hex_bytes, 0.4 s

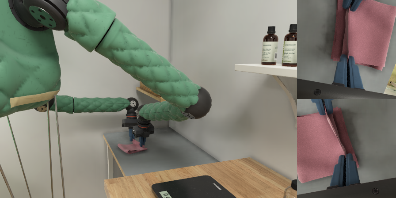R -36 524 1418, -8 95 31, 89 -7 46, 2. L -97 526 1503, 3 94 -34, -88 -14 -46, 2. Base. Camera 1360, 0 18 98, 100 0 0

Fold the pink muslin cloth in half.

8477CF771800800800FD781A86F7888337EF80FFAC800800800
